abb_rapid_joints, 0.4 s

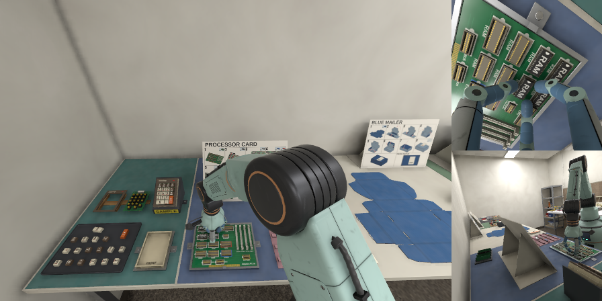R joints -28 34 97 -6 41 33, 440 243 31, -1 0 -100, 100 -2 -1, 28, tips 0 -23 147, 19 11 146, -19 11 146. Torso joints 246. Base. Camera 63 207 690, 83 -3 -56, -4 -100 0
MoveAbsJ [-27.5,33.9,97.3,-6.0,41.3,32.7], vmax, fine, tool0;
g_MoveTo 28.3;
Set_thumb [0.0,-23.1,146.6];
Set_index [18.5,11.1,146.2];
Set_middle [-18.8,11.1,145.9];
Set_torso [246.0];
Set_base [0.0,0.0,0.0];

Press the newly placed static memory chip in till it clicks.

MoveAbsJ [-27.6,33.0,97.3,-5.9,42.2,32.6], vmax, fine, tool0;
g_MoveTo 29.9;
Set_thumb [0.0,-23.2,146.5];
Set_index [19.9,11.7,146.8];
Set_middle [-19.6,11.5,146.9];
Set_base [-0.1,0.0,0.0];
